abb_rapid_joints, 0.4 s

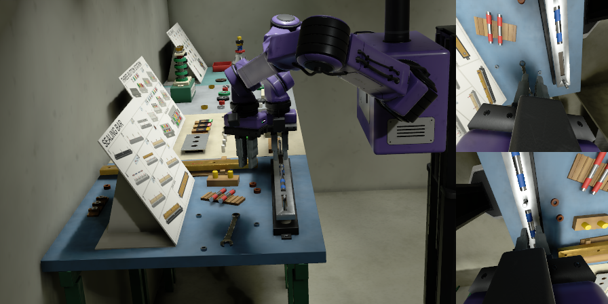R joints 107 31 72 125 -57 -89 26, 351 -49 97, 0 0 -100, 100 1 0, 16. L joints 131 39 51 118 -42 -81 -29, 430 143 147, 0 0 -100, -91 42 0, 16. Torso joints 708. Base. Camera 346 1603 655, 9 -95 -31, -100 -7 -6
T_ROB_R: MoveAbsJ [106.6,31.5,72.3,124.8,-56.7,-89.0,25.5], vmax, fine, tool0;
T_ROB_R: g_MoveTo 16.1;
T_ROB_L: MoveAbsJ [131.5,39.1,50.9,117.6,-42.5,-80.8,-29.3], vmax, fine, tool0;
T_ROB_L: g_MoveTo 16.1;
Set_torso [707.9];
Set_base [0.0,0.0,0.0];

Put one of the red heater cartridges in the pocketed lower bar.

T_ROB_R: MoveAbsJ [105.9,24.7,73.0,110.0,-52.6,-90.2,26.9], vmax, fine, tool0;
T_ROB_L: MoveAbsJ [132.3,42.0,49.6,118.7,-43.4,-81.6,-30.8], vmax, fine, tool0;
